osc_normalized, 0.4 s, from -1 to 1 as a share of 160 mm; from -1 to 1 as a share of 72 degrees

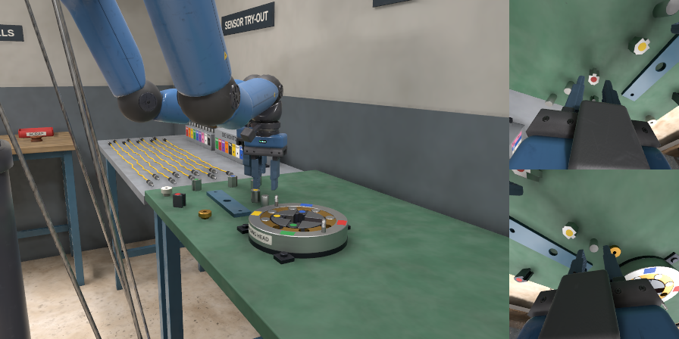R 475 101 922, 0 0 -100, 64 -77 0, 34. L 535 242 922, 1 0 -100, -99 -16 0, 36. Base. Camera -86 -719 1188, 53 82 -23, 84 -54 0

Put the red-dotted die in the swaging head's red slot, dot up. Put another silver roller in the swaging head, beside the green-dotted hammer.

[-0.003, 0.000, -0.017, 0.000, 0.000, 0.000, 0.28, 0.002, 0.001, -0.013, 0.000, 0.000, 0.007, 0.24, 0.000, 0.000, 0.000]
